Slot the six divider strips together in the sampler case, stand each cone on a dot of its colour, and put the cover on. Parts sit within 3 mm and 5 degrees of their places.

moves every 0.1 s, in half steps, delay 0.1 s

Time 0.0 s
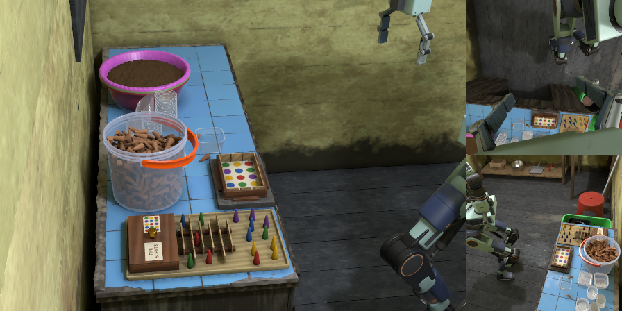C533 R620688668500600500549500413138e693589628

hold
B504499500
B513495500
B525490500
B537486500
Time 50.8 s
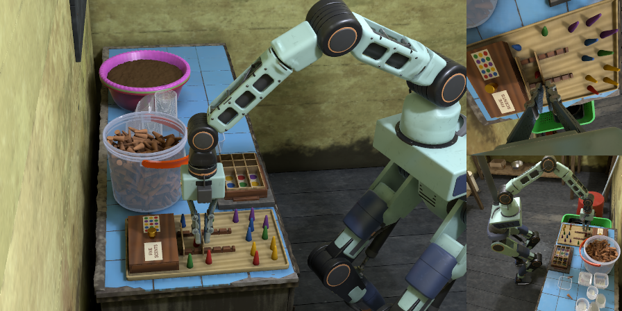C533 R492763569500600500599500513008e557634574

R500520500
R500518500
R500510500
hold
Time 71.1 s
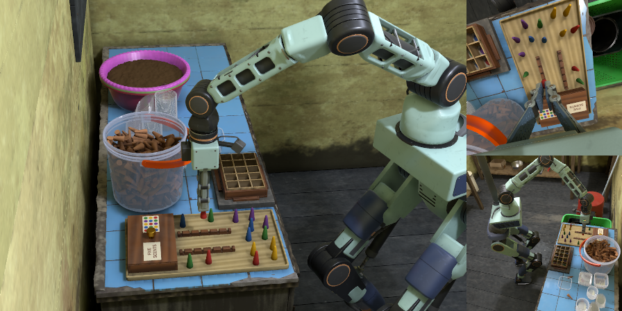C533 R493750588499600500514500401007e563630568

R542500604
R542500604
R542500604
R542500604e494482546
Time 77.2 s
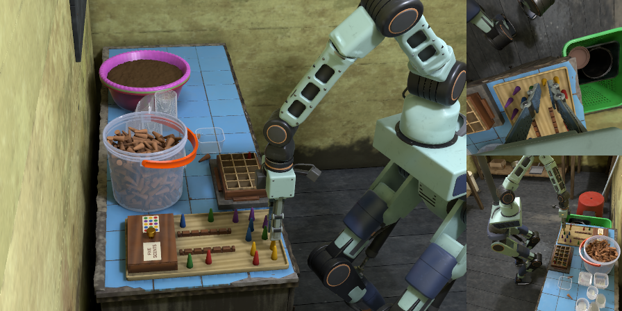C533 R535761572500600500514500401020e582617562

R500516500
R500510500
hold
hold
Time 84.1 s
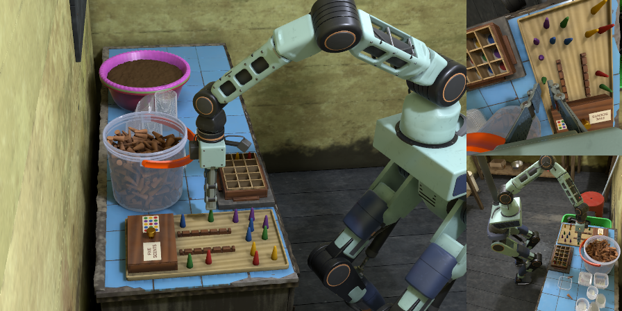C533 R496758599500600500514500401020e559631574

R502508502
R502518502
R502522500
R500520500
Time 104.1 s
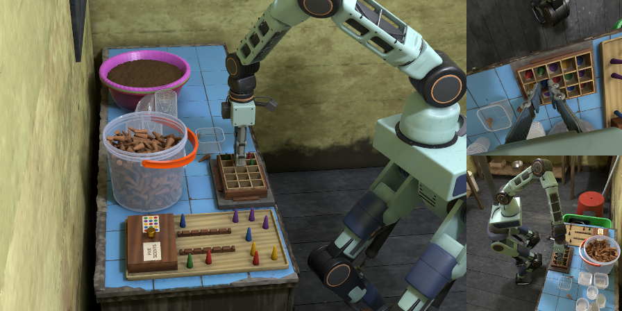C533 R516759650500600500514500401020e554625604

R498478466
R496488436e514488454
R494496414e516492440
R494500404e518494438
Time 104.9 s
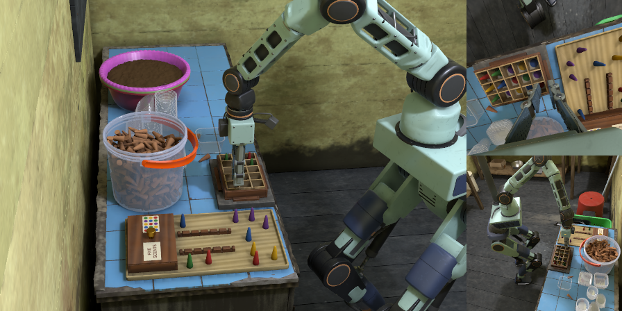C533 R514755618500600500514500401020e562620586

R494502418
R496506436
R498512456
R498514472
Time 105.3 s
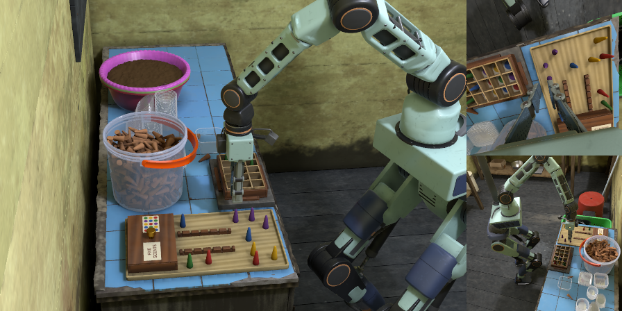C533 R513756602500600500514500401020e566621576

R498512488
R500508496
hold
hold
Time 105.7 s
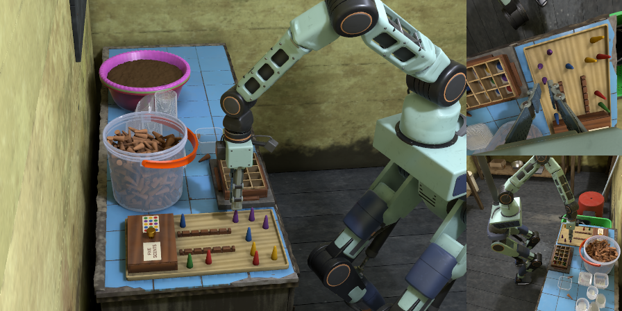C533 R512758599500600500514500401020e565623574

hold
R500508498e498508492
R502518498
R502522498
R500518500
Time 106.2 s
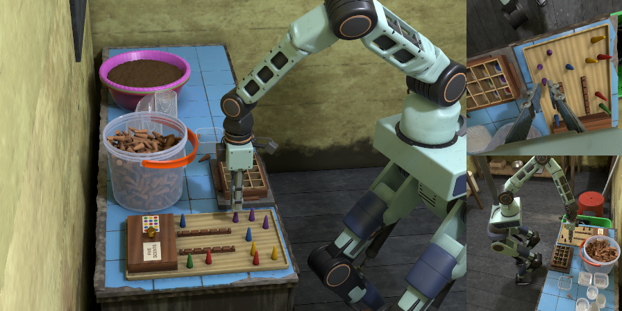C533 R513760599500600500514500401020e565624573

R498514500
R498510502
R500504500
hold
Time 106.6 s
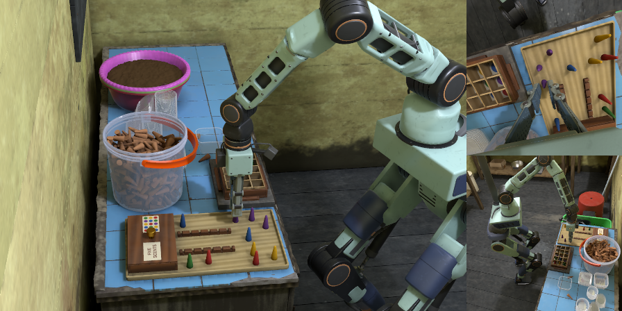C533 R512764599500600500514500401020e563626574

hold
R500500500500500500487
hold
hold
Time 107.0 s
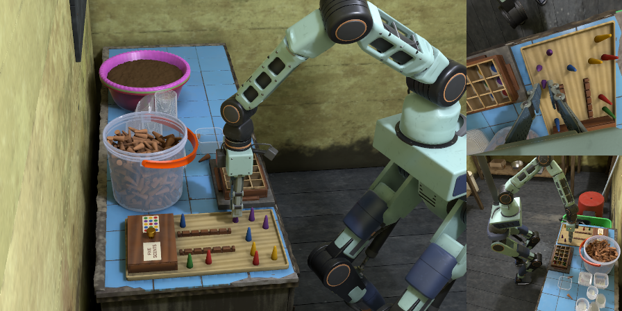C533 R512764599500600500514500401018e563626574

hold
R500496500
R500478500
R500456504
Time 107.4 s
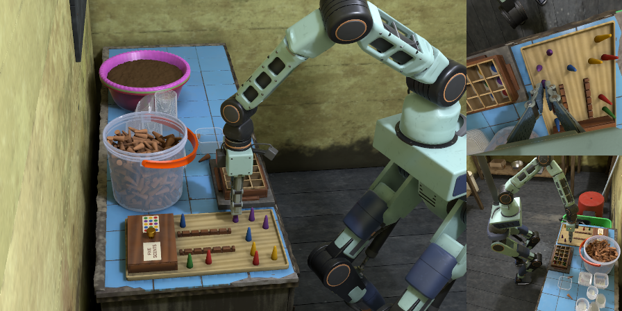C533 R512763599500600500514500401007e563626574

R498440524
R496438546
R492460574
R488484596e478500544
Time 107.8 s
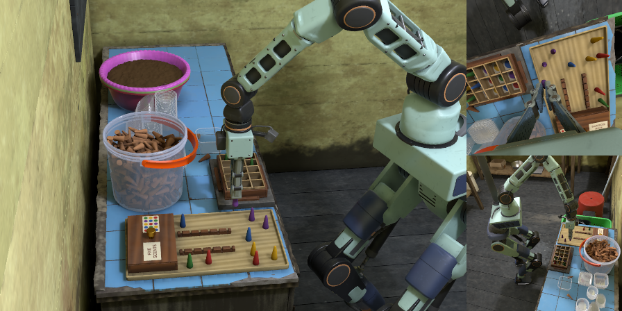C533 R512752604500600500514500401007e568619577

R488498606
R490502604
R490500600
R490500596
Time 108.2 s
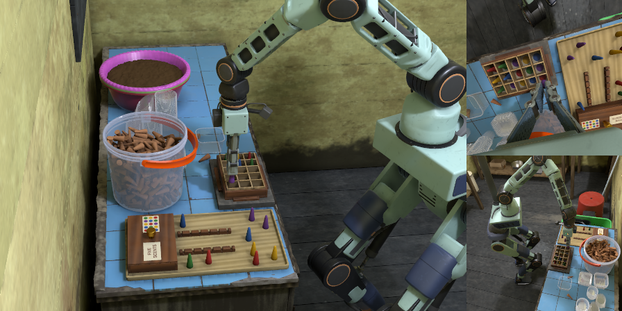C533 R510750626500600499514499401007e562620588

R492502584
R492502568
R494504548e486512522
R498506532e490510512
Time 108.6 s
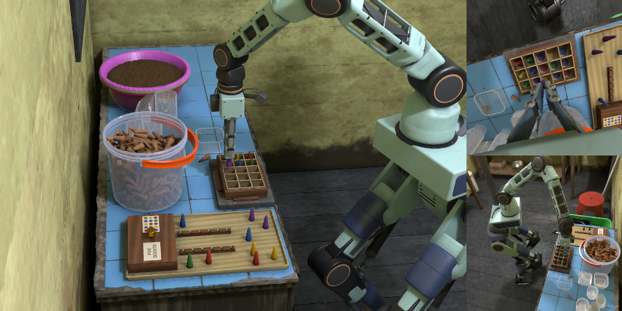C533 R508750644500600499514499401007e557623599

R498506516e494506506
R500506506
hold
hold
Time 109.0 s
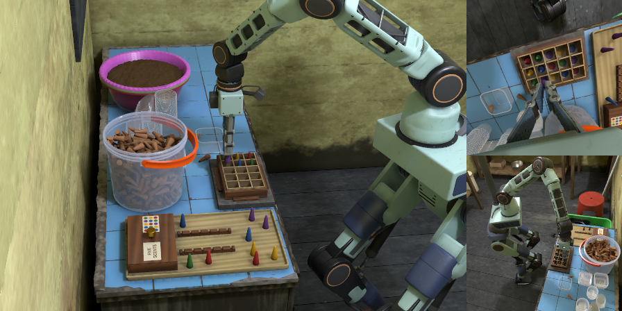C533 R508751649500600500514500401007e555624601

hold
R500512500
R500524500
R500530500
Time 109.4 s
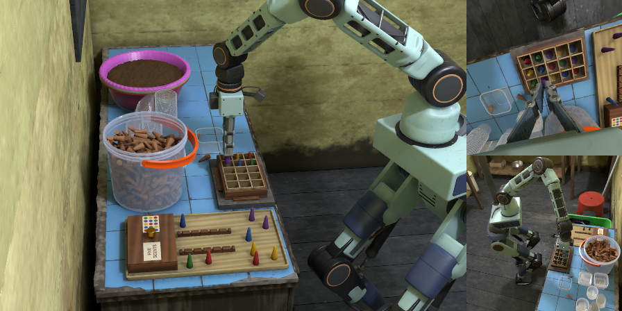C533 R508752649500600500514500401007e555625601

R500526500
R500522500
R500516500
R500508500
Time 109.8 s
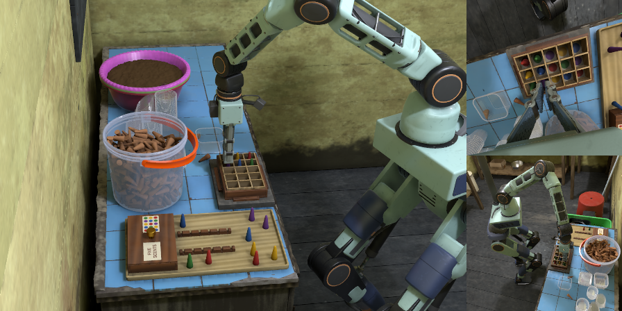C533 R508758649500600500514500401007e552628602

R500502500500500502513
hold
R500500500500500500500
hold
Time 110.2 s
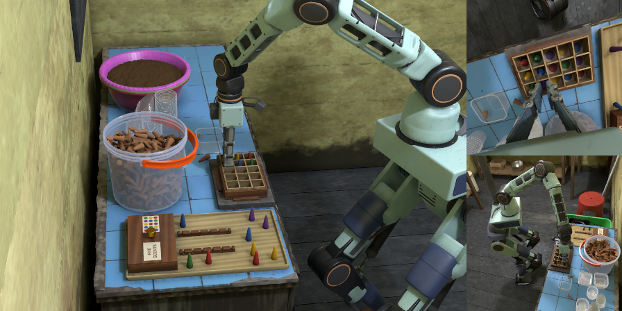C533 R508759649500600500514500401018e552628603

hold
hold
R500488500
R502476496
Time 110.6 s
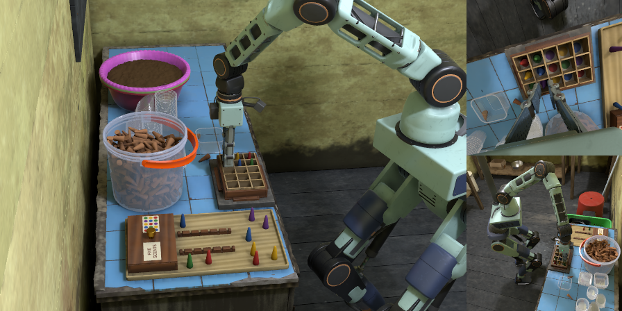C533 R508759649500600500514500401020e552628603

R510478470
R520488440
R526496416e528478444
R530498406
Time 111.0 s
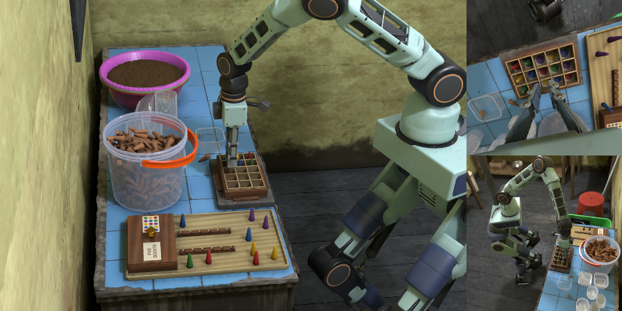C533 R511755640500600500514500401020e556624599

R532500402
R530500404
R530500406
R528500410
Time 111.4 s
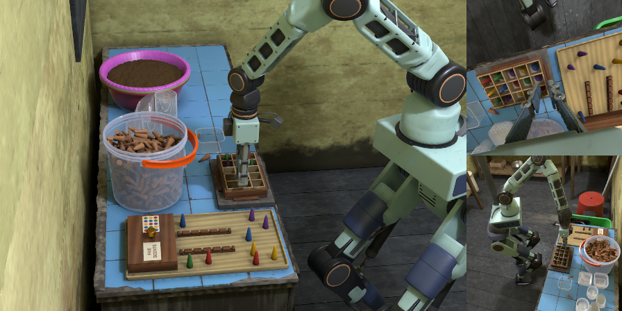C533 R517755619499600500514500401020e563619586

R524502424e526494454
R518506438e520498462
R514512458
R510514474
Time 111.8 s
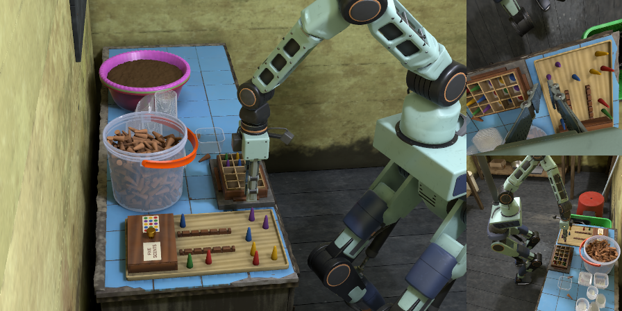C533 R522756603500600500514500401020e570617577

R504510488
R500508496
hold
hold
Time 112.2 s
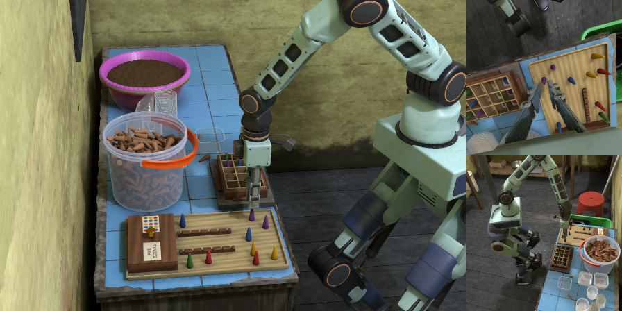C533 R523758601500600500514500401020e570618575

hold
R500508500
R500518500
R500522500
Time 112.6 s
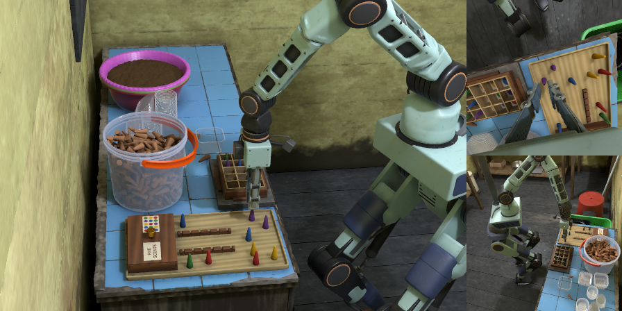C533 R523759601500600500514500401020e569618575

R500518498
R500514498
R500510500
R500506502
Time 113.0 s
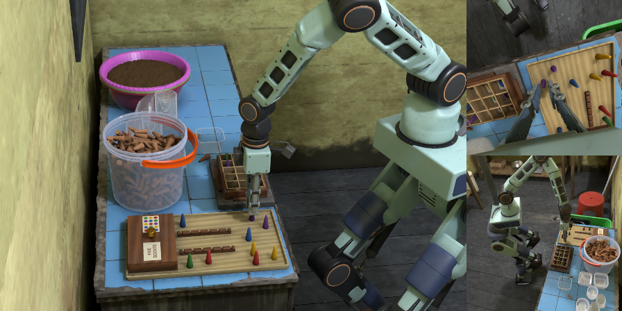C533 R523763600500600500514500401020e566621576

hold
hold
R500500498500500500487
hold
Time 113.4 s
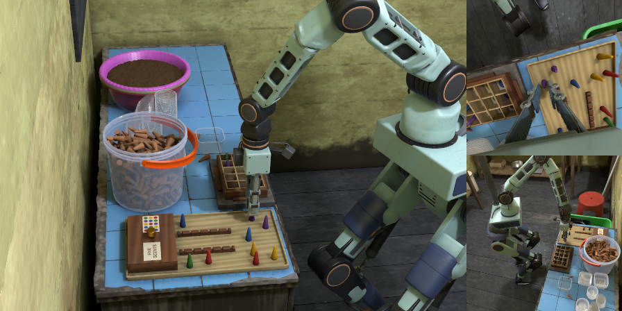C533 R523764601500600500514500401020e566621576

hold
hold
R500496500
R500476500
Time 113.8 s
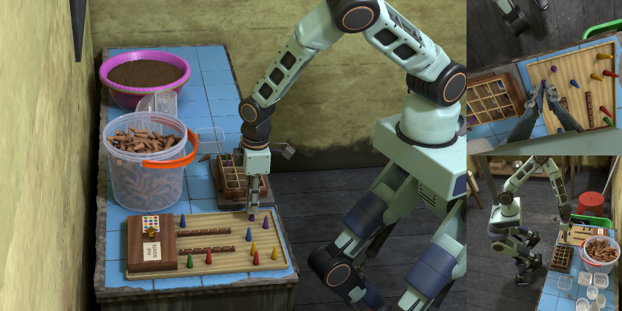C533 R523764600500600500514500401007e566621576

R500454504
R502440520
R502442538
R502460562
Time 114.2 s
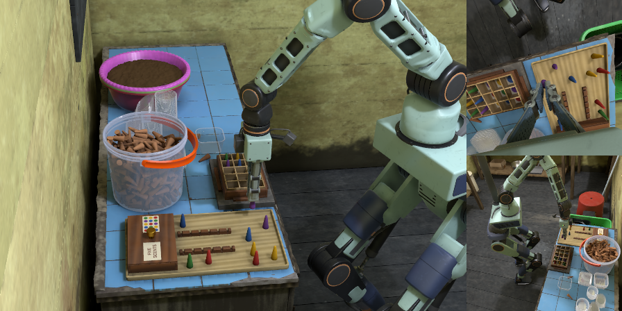C533 R523753603499600500514500401007e571616577

R504484582e488494536
R504496594
R504500594
R504500588
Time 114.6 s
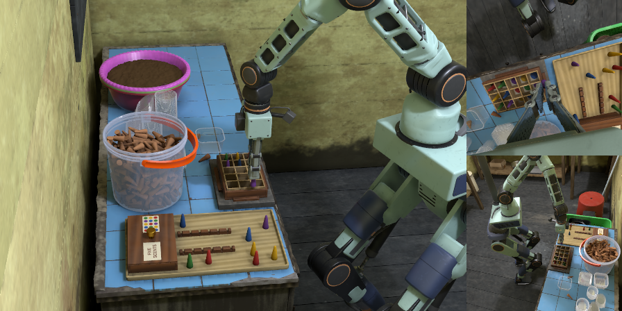C533 R524750621500600499514499401007e570613585

R504500580
R502500568
R502502556
R502504540
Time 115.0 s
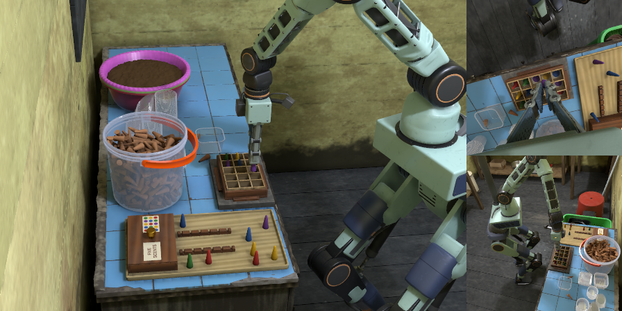C533 R525750638500600499514499401007e566613595

R502506526
R502506512
R500506504
hold
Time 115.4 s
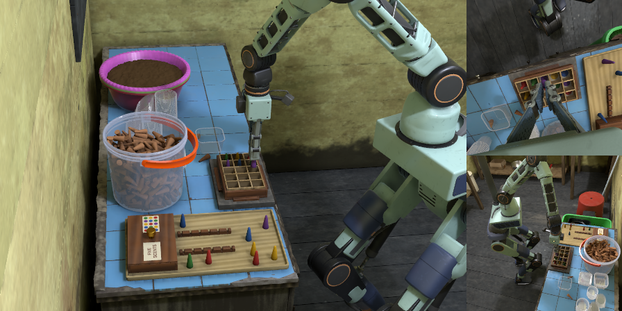C533 R525751643500600500514500401007e564615599

hold
hold
R500512500
R500526500
R500532500
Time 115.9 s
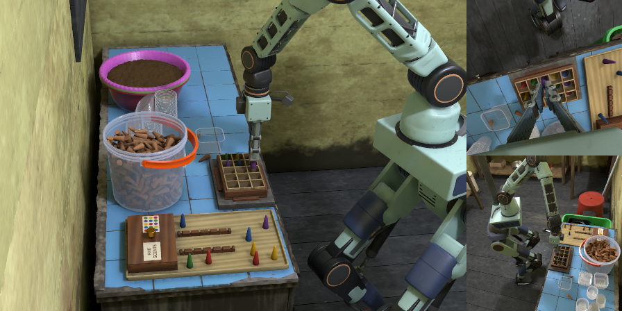C533 R525752643500600500514500401007e563615600

R500530500e482520502
R500522500
R500516500
R500508500
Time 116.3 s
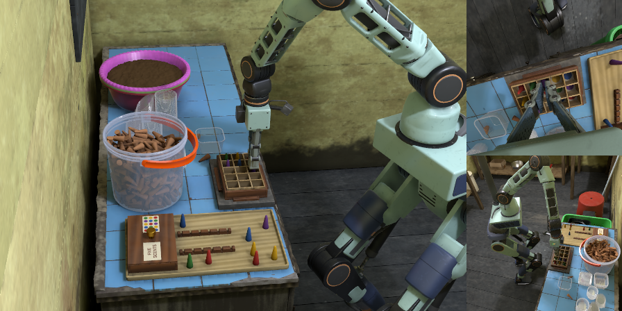C533 R525758643500600500514500401007e559619600

R500502500500500500513
hold
hold
hold
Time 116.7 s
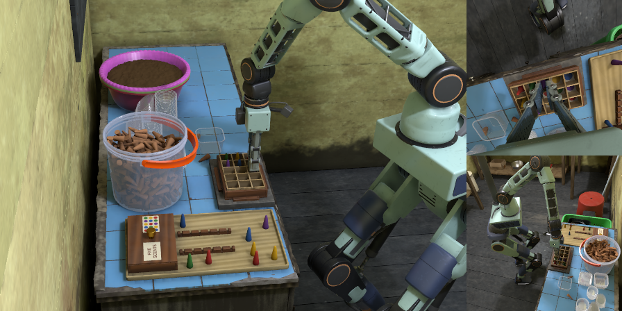C533 R525759643500600500514500401016e559620601

hold
hold
R500488500
R500476494
R500478468
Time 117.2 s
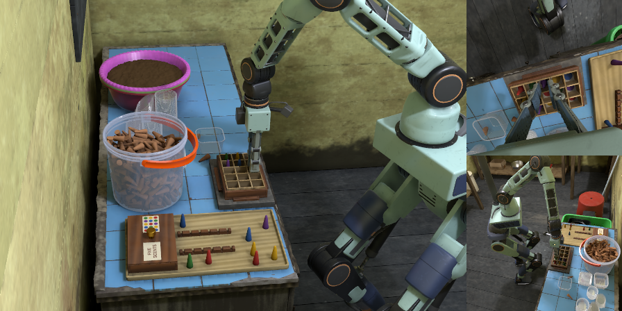C533 R525759643500600500514500401020e559619601

R500488438
R500496416
R498498404
R500500398
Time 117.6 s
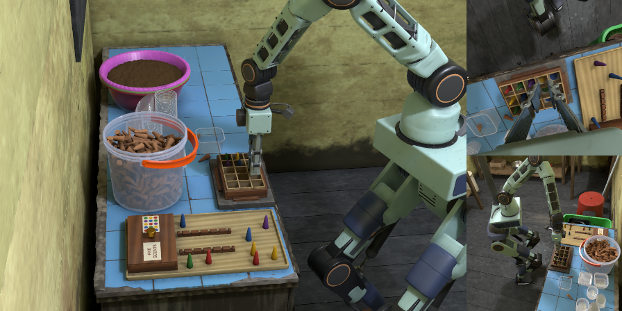C533 R525755631500600500514500401020e564616593

R500500396e526500434
R500500400
R500502400
R498500398
